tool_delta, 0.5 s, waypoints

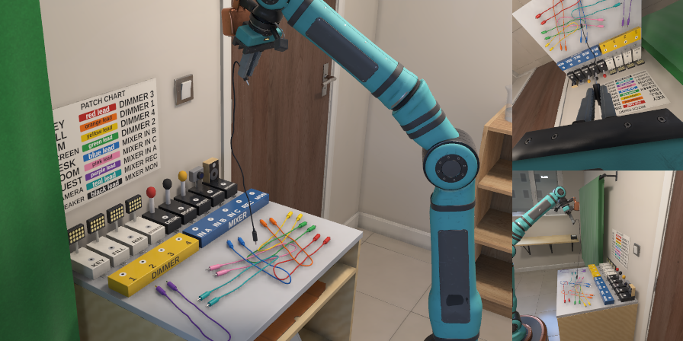R -18 386 1431, -29 91 28, -69 0 -72, 12. Camera 949, 1 41 91, 100 -2 0

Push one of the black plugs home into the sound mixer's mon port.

R472523520500499500488
